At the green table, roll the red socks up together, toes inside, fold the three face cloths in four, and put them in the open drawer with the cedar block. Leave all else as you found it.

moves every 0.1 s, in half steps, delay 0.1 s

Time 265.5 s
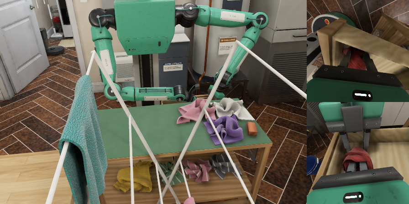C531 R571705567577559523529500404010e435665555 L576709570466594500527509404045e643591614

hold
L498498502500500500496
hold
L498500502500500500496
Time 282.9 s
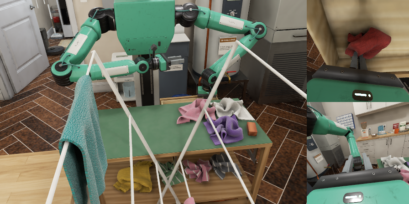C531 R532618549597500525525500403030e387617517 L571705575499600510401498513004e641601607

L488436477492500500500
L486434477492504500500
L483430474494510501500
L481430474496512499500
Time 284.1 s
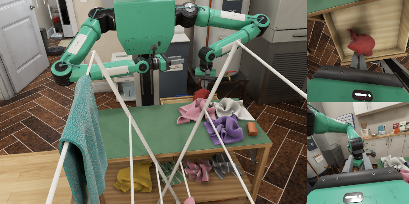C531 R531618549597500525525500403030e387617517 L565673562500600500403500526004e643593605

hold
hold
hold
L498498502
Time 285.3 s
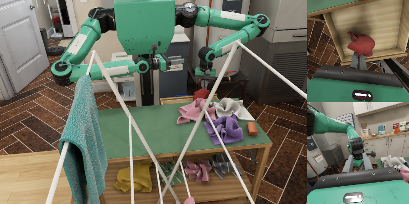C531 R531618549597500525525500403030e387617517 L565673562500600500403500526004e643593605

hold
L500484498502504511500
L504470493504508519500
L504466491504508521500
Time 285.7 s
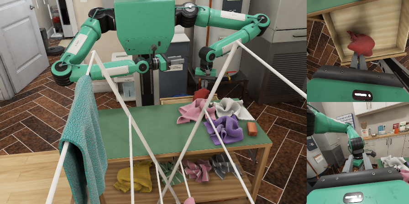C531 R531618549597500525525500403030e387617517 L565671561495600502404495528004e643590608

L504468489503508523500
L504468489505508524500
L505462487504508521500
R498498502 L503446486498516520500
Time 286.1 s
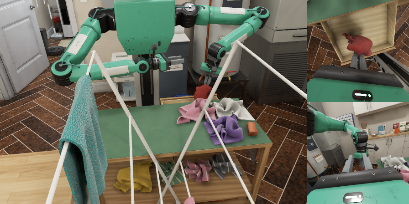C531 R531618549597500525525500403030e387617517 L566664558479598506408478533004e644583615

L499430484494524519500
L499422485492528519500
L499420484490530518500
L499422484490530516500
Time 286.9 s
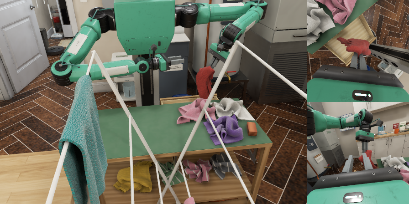C531 R531618549597500525525500403030e387617517 L567633551458590506436465568004e644576624

L495432497482524507500
L495432497484524509500
L493430494484526509500
L493430494482526507500
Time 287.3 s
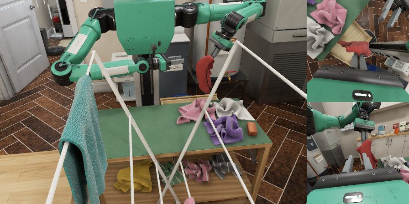C531 R531618549597500525525500403030e387617517 L566618550453588502451472583004e644575625

L493428494480524506500
L491426496480520506500
L490424500480518506500
L488422500480518508500
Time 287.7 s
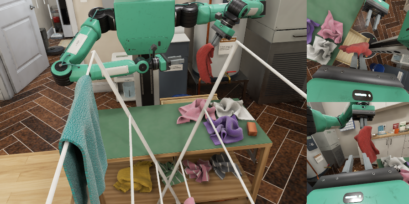C531 R531618549597500525525500403030e387617517 L565602548450586498467483593004e644575624

L488422500480518508500
L488424500478518506500
L488428500481516504500
L492454500487510503500
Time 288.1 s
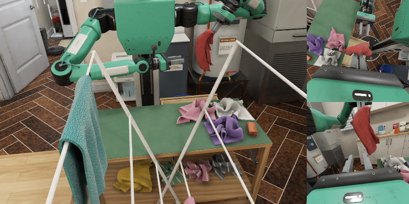C531 R531618549597500525525500403030e387617517 L563585548445583492480497598004e644575621

hold
hold
hold
hold
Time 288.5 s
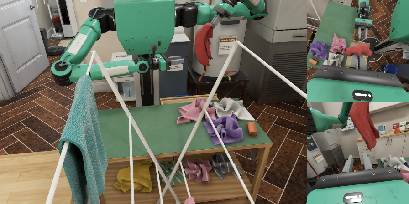C531 R531618549597500525525500403030e387617517 L562582548443582490483500599004e644575621

hold
hold
hold
hold
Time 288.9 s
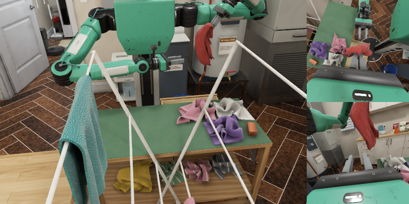C531 R531618549597500525525500403030e387617517 L562582548444582490483500599004e644575621

hold
hold
hold
hold
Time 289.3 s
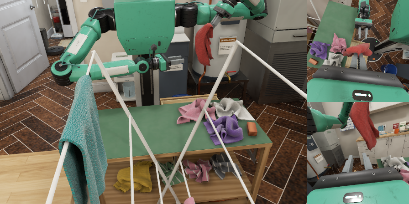C531 R531618549597500525525500403030e387617517 L562582548444582490483500599004e644575621

hold
hold
hold
hold
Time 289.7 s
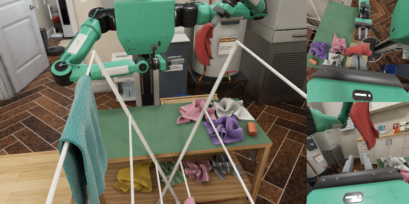C531 R531618549597500525525500403030e387617517 L562582548444582490483500599004e644575621

hold
hold
hold
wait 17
R493498513500498500500 L478506469499500494500
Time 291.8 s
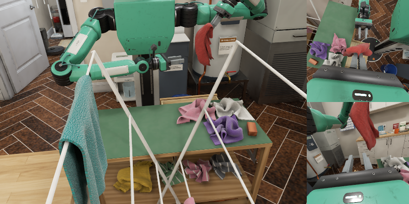C531 R531618549597500525525500403030e387617517 L562582548444582490483500599004e644575621

R491498525e498498498 L462514435500500488500e498510379
R489498524500496500500e497508505 L455518419501500484500e489506363
R487498526e497514505 L455518421499500484500
R488498530500498500500 L456516428499498485500
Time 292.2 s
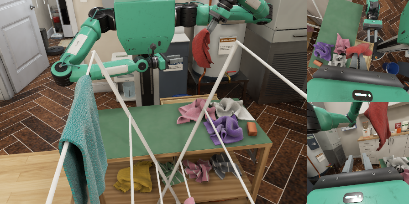C531 R530618554596500527527500404030e386619518 L554586531453588491483501599004e642577593

R489496532500496500500 L456516428499498485500
R490498529 L456516428497500483500
R488498526 L454518425499500484500
R490498516500498500500 L450522435501498486500
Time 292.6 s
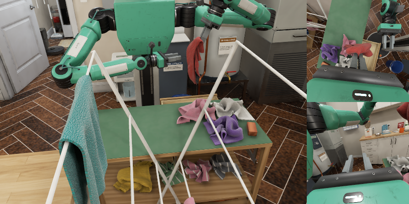C531 R528618559596500529529501404030e385623520 L545590515463593491483502598004e633577569

R496498507 L444528446501500486500e450496416
L443532451501500484500e445494419
L443532451503500484500e442494423
L443532451503500484500
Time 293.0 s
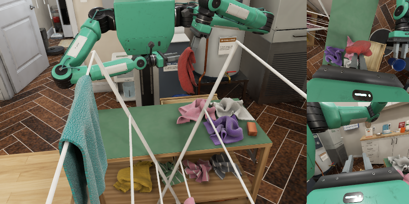C531 R528618560595500530530500405030e385622520 L533597503474596494483502599004e621576551

L443530449501500484500
L443530449501500486500
L443530451503500486500
L443530451503500484500
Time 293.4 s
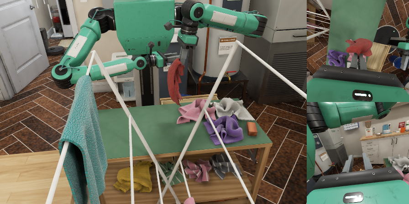C531 R527618560595500530530500405030e385622520 L520604491485599497483501599004e607576537

L444532454503500486500
L450536465502500490500
L457544479500500492500
L462548486500500492500
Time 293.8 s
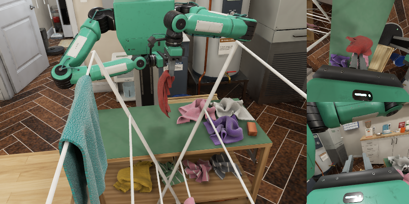C531 R527618560595500530530501405030e385622520 L509613483494600499483500599004e593577527

L462548486502500492500
L460546484501500494500
L462546484501500494500
L469540492
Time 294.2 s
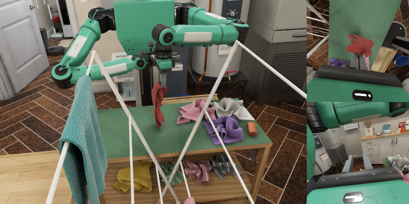C531 R527618560595500530530501405030e385622520 L501624479499600501483499599004e583580523

L474536499
L477532501
L477532501
L475530501
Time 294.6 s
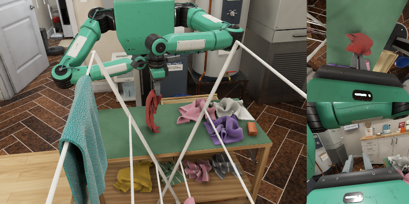C531 R527618560595500530530500405030e385622520 L496632479500600500483500599004e578584521

L471528502
L469528504
L469528504
L471528504
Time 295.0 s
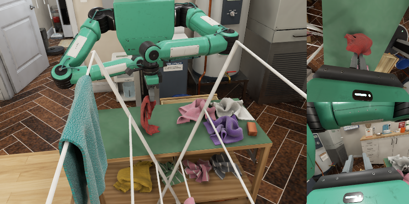C531 R527618560595500530530500405030e385622520 L489638479500600500483500599004e573587519

L471530504
L469532504
L465534503
L463536503
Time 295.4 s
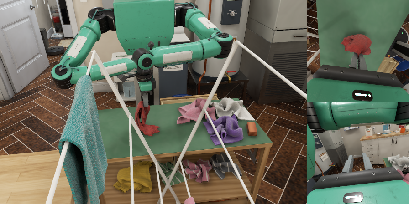C531 R527618560595500530530500405030e385622520 L482646479500600501483499599004e566591518

L461536502
L463536503
L465534503
L479518502
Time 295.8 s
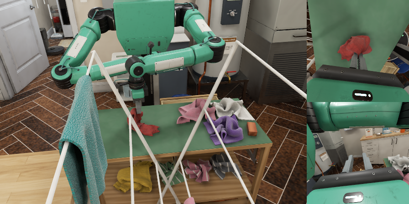C531 R527618560595500530530500405030e385622520 L474654479500600500483500599004e558595517

L493504503
hold
hold
hold
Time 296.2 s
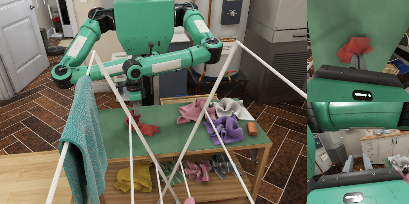C531 R527618560595500530530500405030e385622520 L473655479500600500483500599004e558596517

hold
L504498503
R503500505 L505498503
hold
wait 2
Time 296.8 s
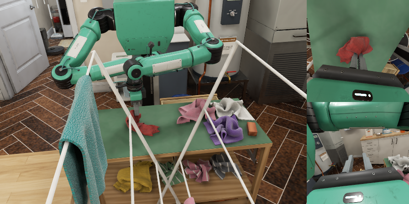C531 R527618560595500530530501405030e385622520 L473655479500600500483500599004e558596517

L483510503
L466524505
L458530508
L456528505
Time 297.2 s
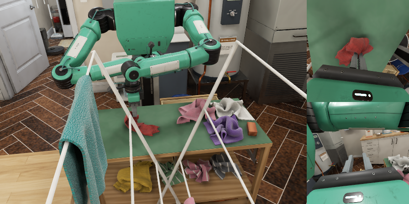C531 R527618560595500530530500405030e385622520 L468658480500600501483499599004e552598517

L458528506
L460526506
L462522506
L466516505
